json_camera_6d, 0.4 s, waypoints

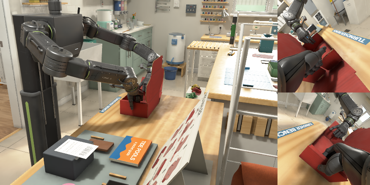R -28 68 1229, -1 94 34, 32 -32 89, 8, tips 13 28 104, 20 49 104, 5 49 104, -9 36 48, -18 35 44. L 42 6 1429, -4 94 33, 32 -30 90, 0, tips 54 -80 67, 18 -41 60, 5 -42 62, -10 -39 58, -24 -38 51. Base. Camera 535, 2 -94 -34
{"right": {"position": [-0.028, 0.068, 1.229], "rotation": [-0.946, -0.120, 0.301, 0.323, -0.319, 0.891], "gripper": 0.008, "thumb": [0.013, 0.028, 0.104], "index": [0.020, 0.049, 0.104], "middle": [0.005, 0.049, 0.104], "ring": [-0.009, 0.036, 0.048], "little": [-0.018, 0.035, 0.044]}, "left": {"position": [0.042, 0.006, 1.429], "rotation": [-0.945, -0.147, 0.293, 0.325, -0.301, 0.897], "gripper": 0.000, "thumb": [0.054, -0.080, 0.067], "index": [0.018, -0.041, 0.060], "middle": [0.005, -0.042, 0.062], "ring": [-0.010, -0.039, 0.058], "little": [-0.024, -0.038, 0.051]}, "base": [0.000, 0.000, 0.000]}

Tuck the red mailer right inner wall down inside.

{"right": {"position": [-0.028, 0.072, 1.231], "rotation": [-0.945, -0.125, 0.302, 0.326, -0.323, 0.888], "gripper": 0.000, "thumb": [0.015, 0.051, 0.094], "index": [0.018, 0.041, 0.101], "middle": [0.005, 0.042, 0.101], "ring": [-0.008, 0.036, 0.047], "little": [-0.018, 0.035, 0.044]}, "left": {"position": [0.042, 0.017, 1.436], "rotation": [-0.946, -0.161, 0.283, 0.321, -0.323, 0.890], "gripper": 0.000, "thumb": [0.054, -0.080, 0.067], "index": [0.019, -0.041, 0.060], "middle": [0.004, -0.042, 0.062], "ring": [-0.010, -0.039, 0.059], "little": [-0.024, -0.038, 0.051]}, "base": [0.000, 0.000, -0.001]}
